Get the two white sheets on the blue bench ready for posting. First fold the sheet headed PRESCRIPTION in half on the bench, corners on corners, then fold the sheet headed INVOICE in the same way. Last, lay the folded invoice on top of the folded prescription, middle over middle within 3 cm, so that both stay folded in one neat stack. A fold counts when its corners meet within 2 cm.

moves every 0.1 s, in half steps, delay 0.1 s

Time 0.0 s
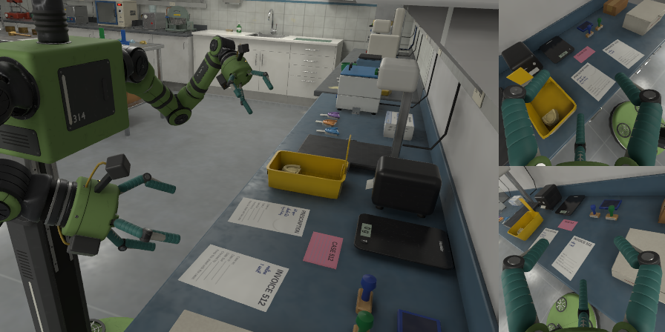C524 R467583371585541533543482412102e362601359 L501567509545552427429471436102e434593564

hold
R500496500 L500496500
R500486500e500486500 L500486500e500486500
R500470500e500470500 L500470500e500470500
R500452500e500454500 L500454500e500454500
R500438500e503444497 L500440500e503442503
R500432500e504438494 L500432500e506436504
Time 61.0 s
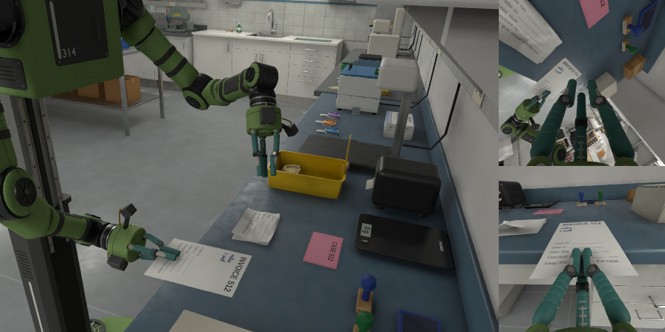C524 R457636420595508470478450416006e391583389 L508591442507582443591471469022e461567525

R515420494512500536500
R519408493514500542500
R523408493515500544500e522456423
R528410494515502546500e529456437
R529414493515502546500
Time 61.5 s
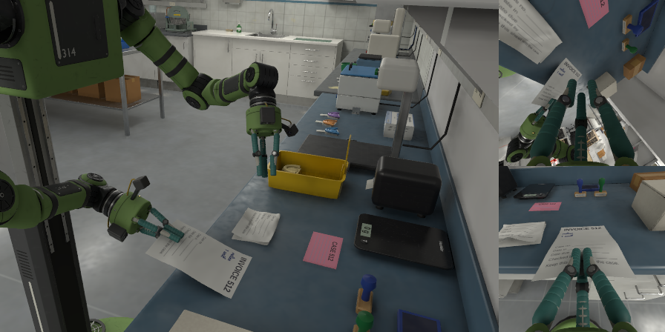C524 R460621419589535471490453412006e393576373 L508591442507582443591471469022e461567525

R531416492515502546500
R531420492515500546500
R529424491515500546500
R529432491517502545500
R527444492517502545500
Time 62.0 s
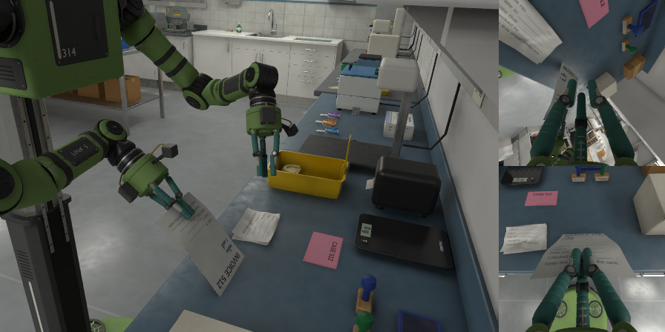C524 R466605417572564475503461408006e401568365 L508591442507582443591471469022e461567525

R528454494515502546500
R528462494516502547500
R528468494516502547500
R525474493518502547500
R525482493518502547500
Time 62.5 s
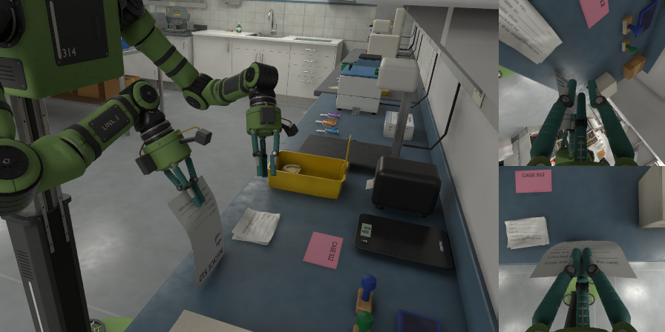C524 R472596415547586482512474404006e411561364 L508591442507582443591471469022e461567525

R522492491517500545500
R518498495514500535500
hold
hold
R500498500
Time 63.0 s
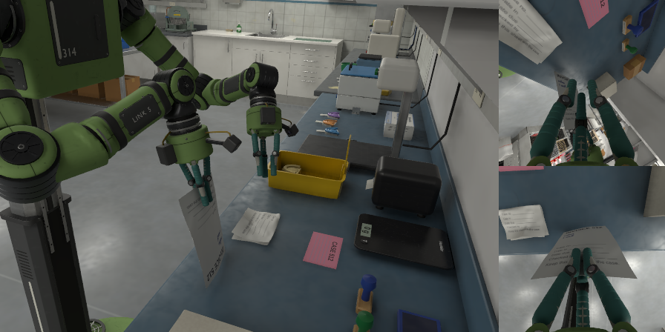C524 R476595414524597491516487402006e419556366 L508591442507582443591471469022e461567525

hold
hold
hold
hold
hold
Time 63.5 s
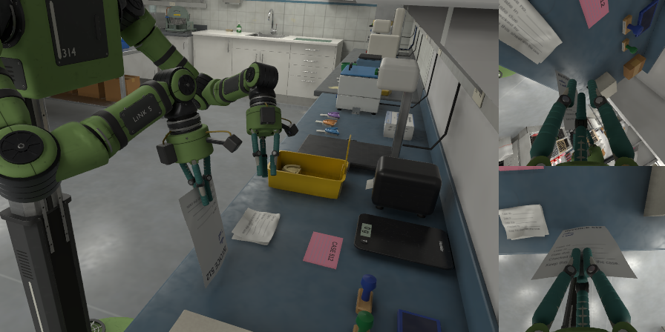C524 R476594414524597491516487402006e419556366 L508591442507582443591471469022e461567525

hold
hold
R517510494499500498500 L485526499492506501497
R535518486499500496500 L471554498485510499495
R557522480498500494500 L458578497479514502500
R566520477497500493500 L455582496477516500500
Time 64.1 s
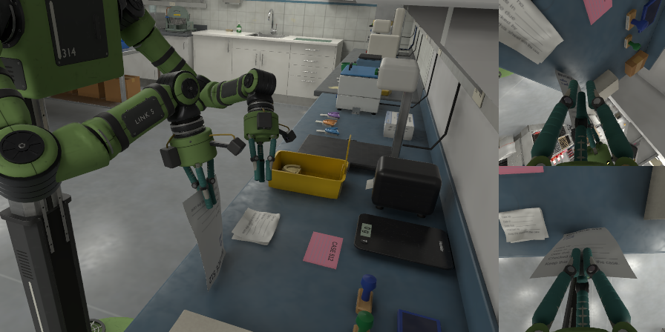C524 R479596413525596491516486402006e420556366 L505596442505579439590470468017e459568527

R570524475494500483500 L454584496476518499500
R567530474493500475500 L454584496476518499500
R558540478489500466500 L452584497476516499500
R546546480487500462500 L454578498478516500497
R534552487484500459500 L467558498485510499500
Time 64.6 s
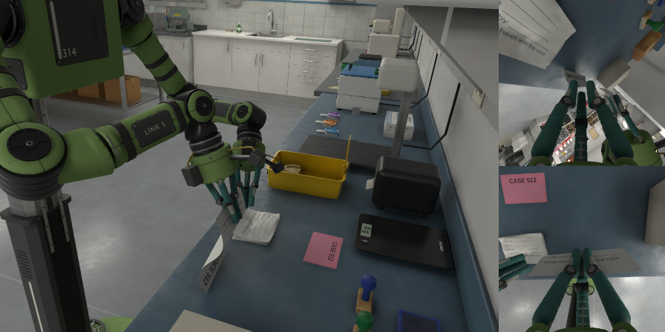C524 R492602408538591486513479403006e421556367 L496613441497568427585464462017e448574531

R526554490484500459500 L482532498491506499500
R519558493484500459500
R513556495487500460500
R504542499490498469500 L500500500
R500524500
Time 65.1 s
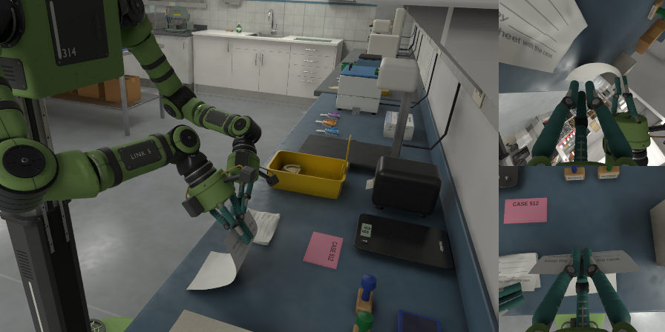C524 R497613406561576477506467406006e415562369 L493618441494564423584461461014e444576531

hold
hold
hold
hold
L485514473500496500500
L468528446500492500500
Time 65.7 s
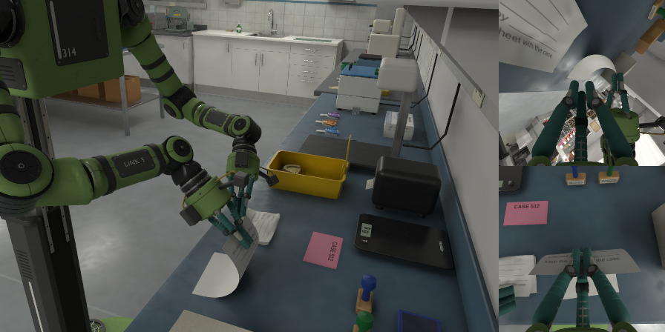C524 R497615406565572477505465406006e412564369 L493618441494564424584461461014e444576531

L453540422500488500500
L450542414500488500500
L455544423500488500500
L464546435500490500500e466522446
L477546457
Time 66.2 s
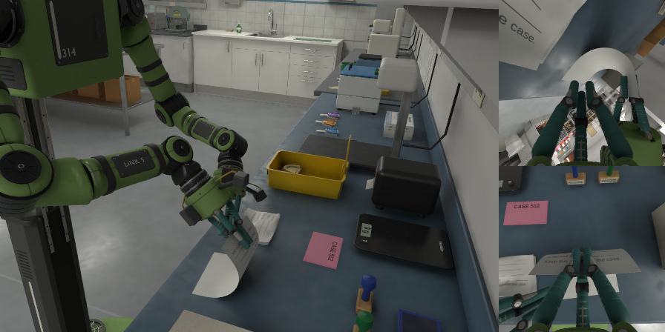C524 R497615406565572477505465406006e412564369 L485625427499564423586462467014e439581523

R498502501 L486542475
R487512501497496493500 L494528490
R475526503495490487500
R463536504494486483500
R461538504495486481500
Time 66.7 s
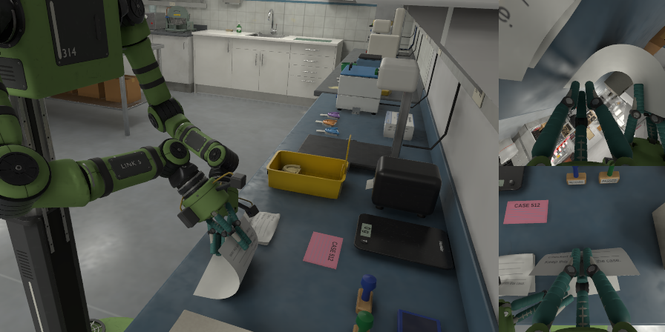C524 R496616406568570477505464407006e410565368 L483632422502564423587461470013e436583517

R459538505495488482500
R462538506496492484500
R463538510497496486500
R467536509498498488500 L500502500
R477526507
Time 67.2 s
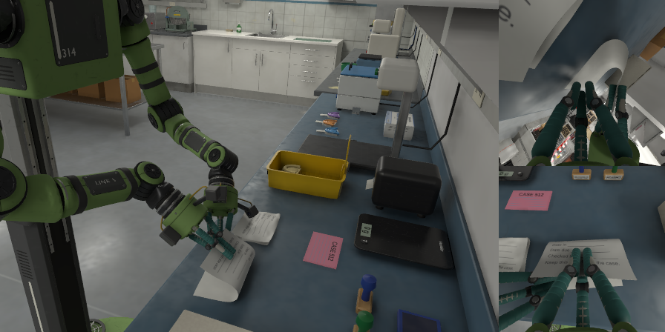C524 R488624407577561480508460409006e401569367 L482632422502564423587461470012e436583517

hold
R496506501499500498500
hold
R500500500
hold
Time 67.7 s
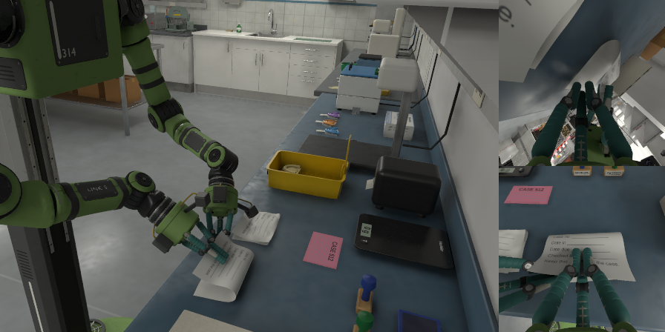C524 R485627408579558480507459409006e398571368 L482633422501564423587461469012e436583517

R499508498500498500500
R500522494500494500500
R497532493500492500500
R498534494
R497526497
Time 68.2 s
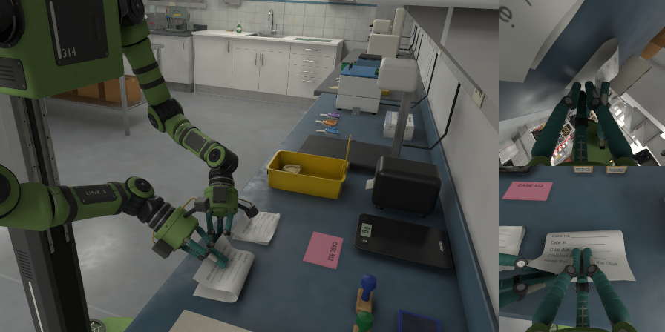C524 R485630408580557482509459409006e398571368 L482633422501564423587462469012e436583517

hold
L499496503
R498504501 L499486509
L499478524
L499478548
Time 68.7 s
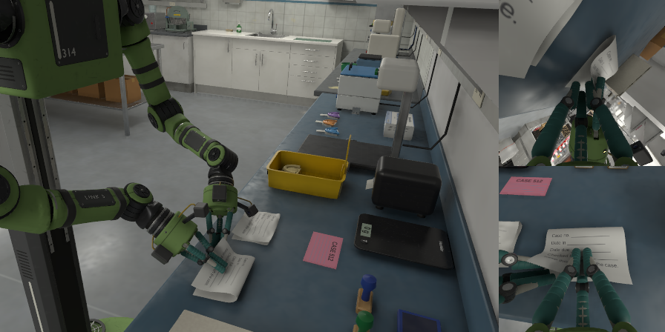C524 R484633407580557483510459409006e397571368 L482631422501564423587462469013e436583517

L508470559
L523456553
L542438535
L556424517
L560432483509500501500
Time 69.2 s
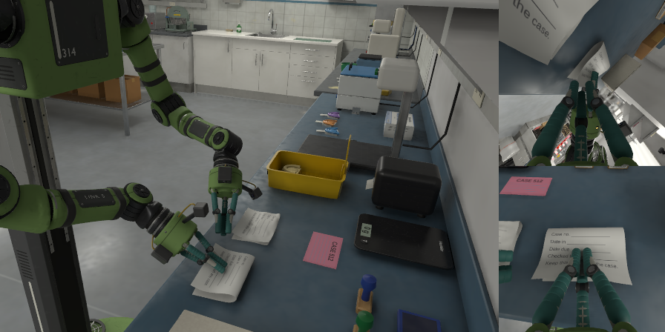C524 R484633407580557483510459409006e397571368 L486623432502564423587461470014e436581526

L554458441524496501500
L548484402535494502500
L539506380541494501500
L532522376537494501500
L516540380525496499500
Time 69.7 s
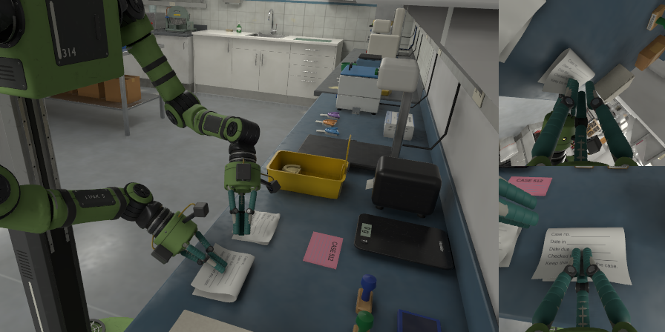C524 R484633408580557483510459409006e397571368 L496617418502577436588469465014e450577512

L506556404
L501568435
L502568467
L504560488
L503544497
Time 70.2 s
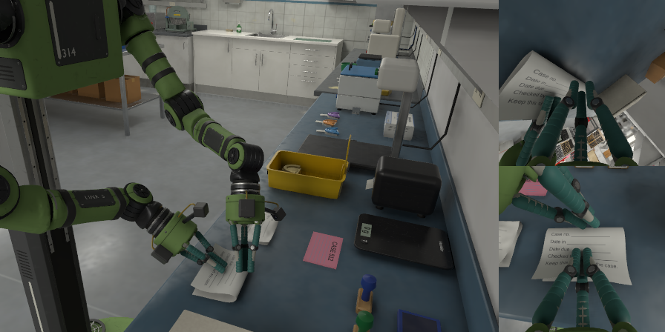C524 R484633408580557483510459409006e397571368 L498628402503582443589471464014e454571490

hold
L500498496
L498468488
L494456468
L493460443
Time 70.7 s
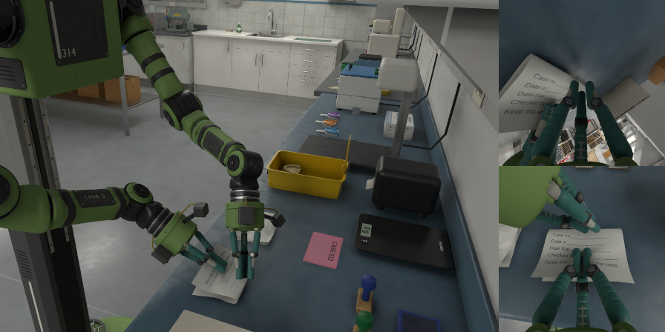C524 R484633408580557483510459409006e397571368 L498630401504582442589471464014e454571488

L490486435
L492518445
L495536465
L498540484
L500530496
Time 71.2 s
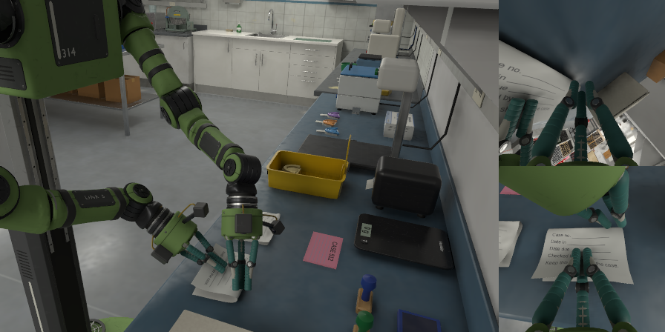C524 R484633408580557483510459409006e397571368 L496630391503582443589471464014e454566479

hold
L504492509500500500500
L509462529
L515448561
L520456597
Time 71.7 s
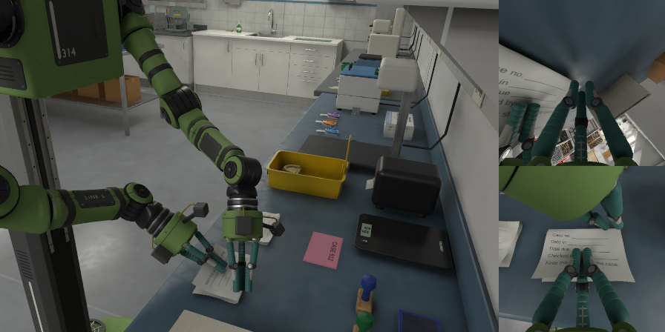C524 R484633408580557483510459409006e397571368 L497629392504582443589471464014e454566479

L522484614
L521518605
L514540576
L508548544
L505538519
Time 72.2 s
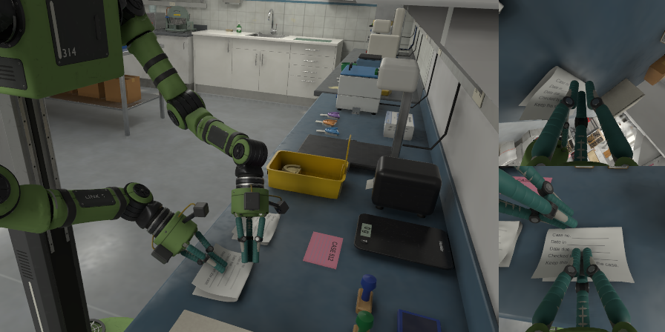C524 R484633408580557483510459409006e397571368 L500629411504582443589471464014e455573497

hold
L501510502
hold
hold
R499498498
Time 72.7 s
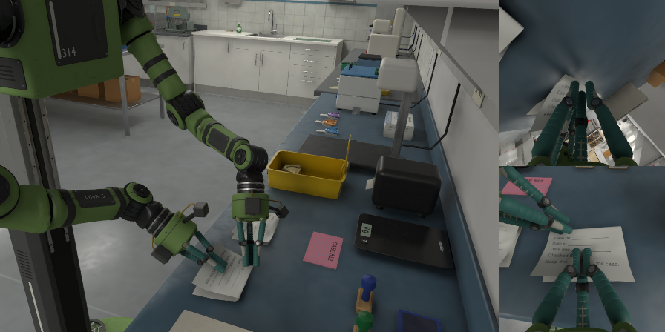C524 R484633408580557483510459409006e397571368 L501632413503582442589471464013e454573498

R497492499 L496504501
R479490508500504500500 L479502506500504500500
R459490516500508500500 L460502513500508500500e476518522
R441496525500510500500 L443502518500510500500
R434496528500512500500 L433502521500512500500
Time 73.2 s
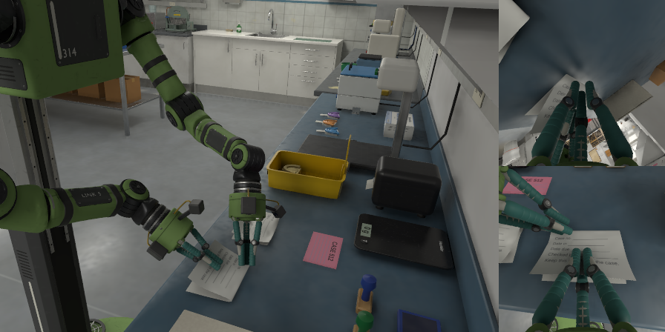C524 R480632409580558481508459409006e396572368 L498632414502582442588471462013e453574500

R432500529498512501500 L430500523501512502500
R434500530500512500500 L431502522503512501500
R434500528500512500500 L431502522503512501500
R437500526500512500514 L434502519500512500500
R455494517 L450502515500510500500
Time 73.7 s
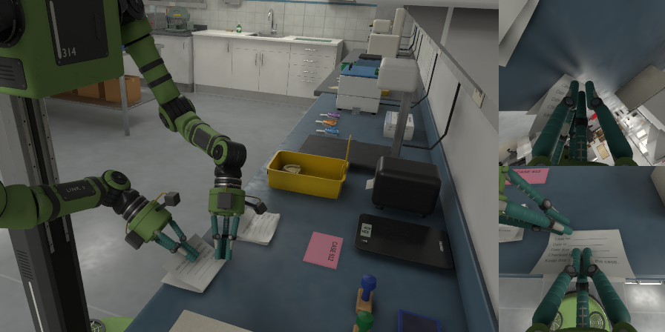C524 R467631414578558475501459409006e389575371 L484632418498582443585471455013e446579507

R479490506500506500516
R495488498499502498500
R495492498499502496507
R469490510495500487500
R440490523492500479506
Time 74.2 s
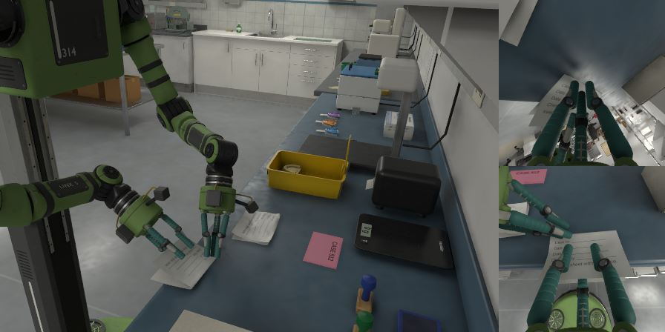C524 R462629416578556472497459409033e386577373 L479632419496582443583471452013e444580511

R425496527489500472500
R427504526487500466505
R444516522485500461500
R457524517484500459505
R467530515483500457500
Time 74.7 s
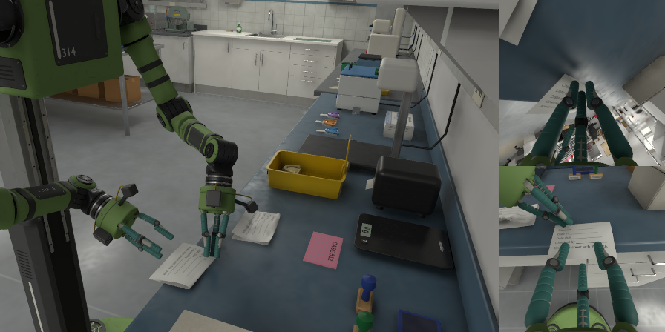C524 R449630420587536468488453413047e378580377 L479632419496582443583471452013e444580511

R469530514487500460500
R476522511491500471500
hold
R496504501498500494500
hold
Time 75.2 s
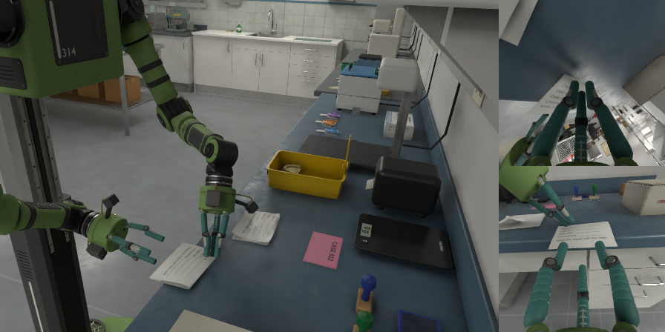C524 R444634422593514466477451416050e376584388 L479632419496582443583471452013e444580511

hold
hold
R522502489500496500496
R544502481499494498492
R561502470499492498500
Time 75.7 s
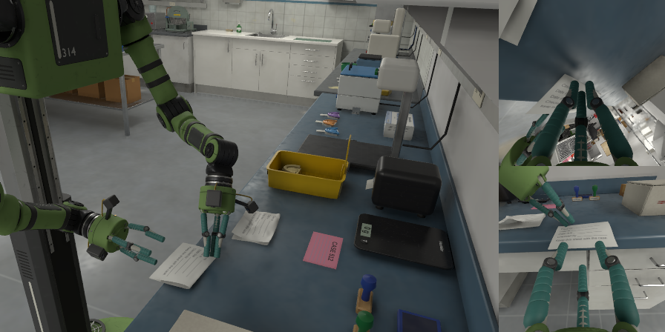C524 R446634422593514467478451416045e376584388 L479632419496582443583471452013e444580511

R564504471499492498479 L500496500
R547506478499494498500 L501466504
R524506489499496498477 L508434514
R507506497 L524428546500496500500
R501506502 L543446584503494501500
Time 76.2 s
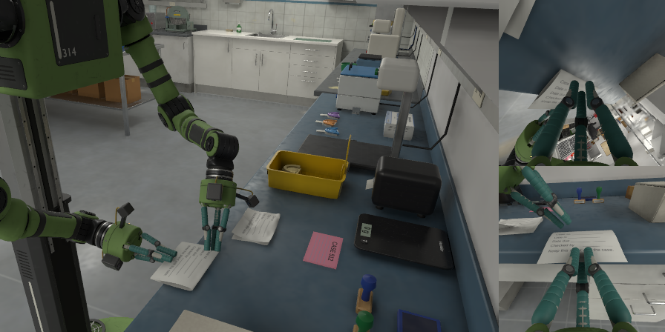C524 R455635417595512471480450415006e381583385 L480626420496582443583471452014e444580512

R501504502500500500497 L557472613503492501500
L563484626503492501500e509480584
R500502500 L565492629504492500500e505478584
L561496624504494500500
L551512605504494499500
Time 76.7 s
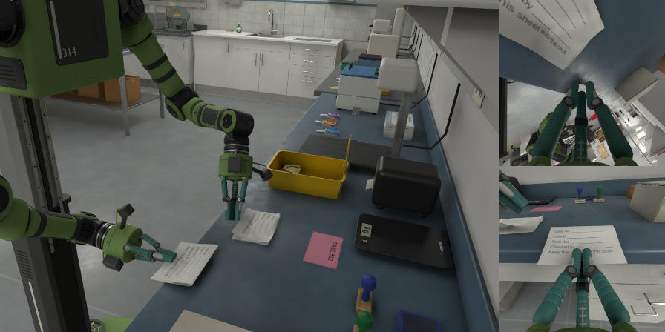C524 R456636417595512471480450415004e382583385 L491621443499583444586472456014e447576527

R499500498500500500510 L538532577
R500500500 L521550543
R500500500501500502497 L508558514
R500500500500500500494 L500554500500498500500
L496544495
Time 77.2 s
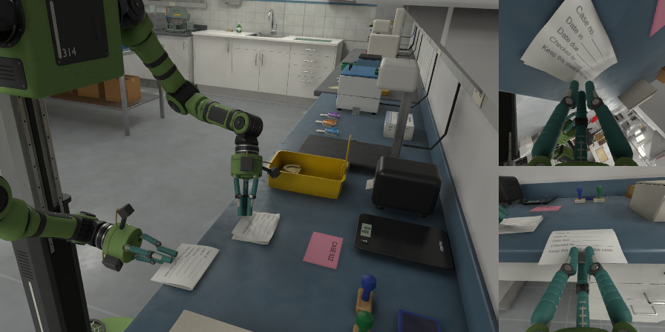C524 R455636417595512471481450415008e382583385 L497628455500584445586472458014e446574535

R500500500500500500500 L497528499
R500500500500500500497 L500510500
L505480502
R500500500500500500505 L514456503
L540452504
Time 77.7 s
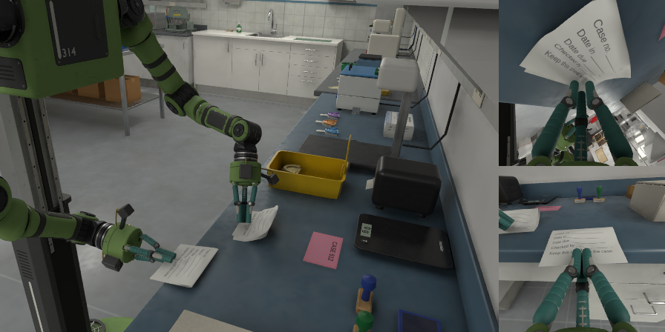C524 R455636417595512471480450415004e382583385 L497631455500584445587472458014e445575533

R500500500500500500497 L562470504
L560502505
L544530502
L522540502
L509536501
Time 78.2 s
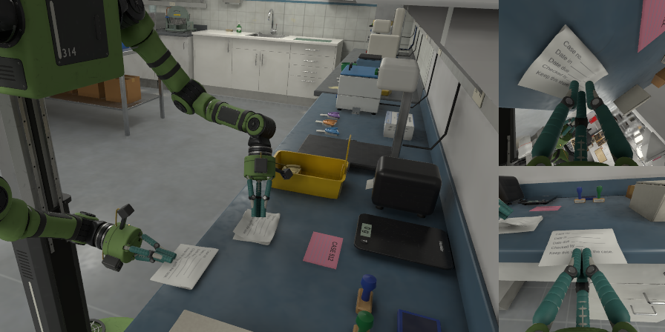C524 R455636417595512471480450415004e382583385 L506629456500584445587473458014e451572531

L503522501
L500508500
L500480496
L502454489
L510436475
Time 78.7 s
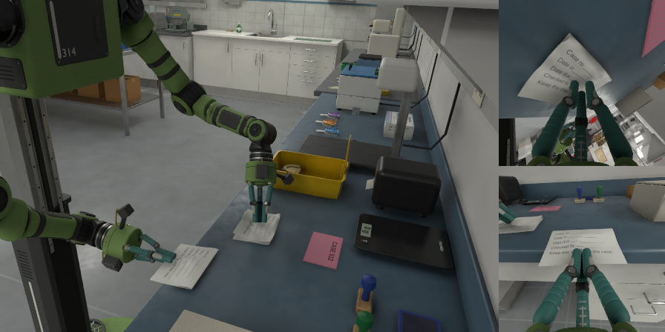C524 R455636417595512471480450415004e382583385 L507631455500584445587472459014e452573529

L518432459
L526436441
L531444430
L524462446
L516480468
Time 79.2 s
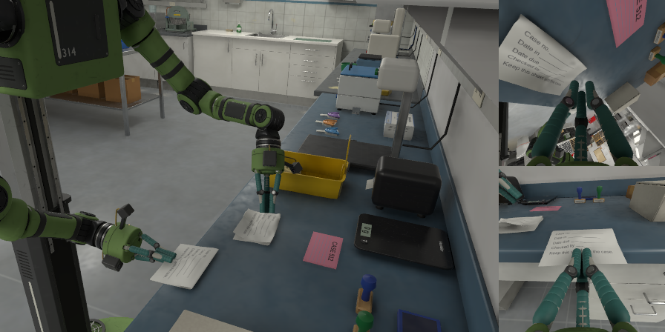C524 R455636417595512471480450415004e382583385 L511618446501584445587472459014e457570524

L505492490
L501496497500500500500
L500498500
hold
R502480499501500502500 L500500483
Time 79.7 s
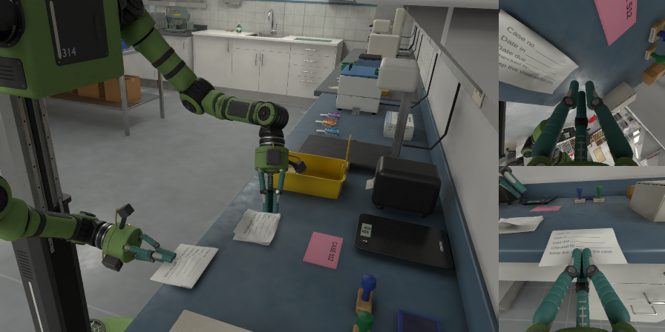C524 R455636417595512471480450415004e382583385 L512616443500584445587473458014e460569521

R502444499501500504500 L497500454
R508410505503500507500 L495500425
R518392512504498509500e501478446 L493500409500498500500
R538400532502498510500e520488473 L492500402
R565422558502498510500e544502513 L492500402
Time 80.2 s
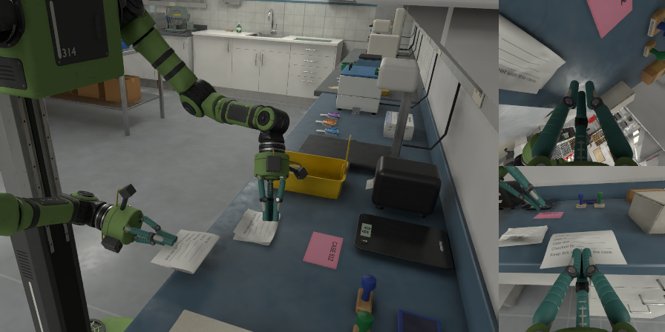C524 R457623419594517471483451415004e380580379 L512616432500584445587473459014e461569514

R586448583502498512500e561514552 L494500419
R598466599504496511500e574516574 L498500449
R602476604505496513500
R601480607505496513500
R602480604503496514500
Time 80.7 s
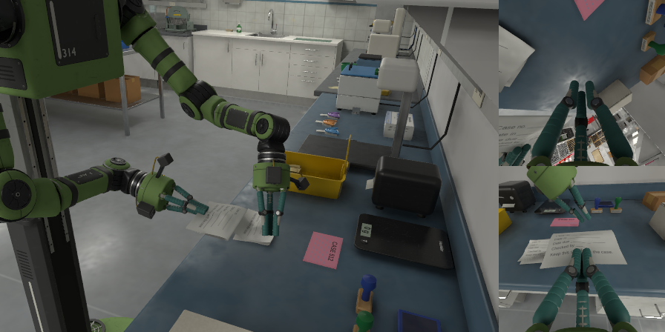C524 R474613435593525473488451413004e392582387 L511616420501584446587473459014e463567502

R600482605503496514500
R600492592504496516500
R594514571508496521500
R575526544508496521500
R545524521506498517500
